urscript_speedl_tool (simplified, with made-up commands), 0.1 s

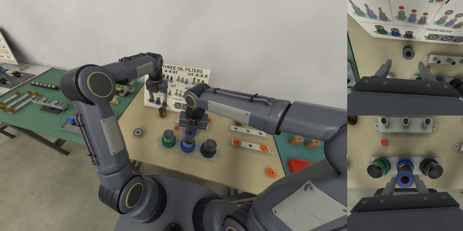R 79 468 286, 0 100 0, 99 0 -16, 51. L -90 469 526, 0 100 0, 97 0 -26, 74. Base. Camera 621, 0 77 64, 100 0 0

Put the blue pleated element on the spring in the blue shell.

right: speedl(in_tool([0.003, 0.003, 0.101, 0.00, 0.00, 0.00]), a=5)
right: rq_move(151)
left: speedl(in_tool([0.000, 0.000, 0.000, 0.00, 0.00, 0.00]), a=5)
left: rq_move(82)
set_base([0.000, 0.000, 0.00])
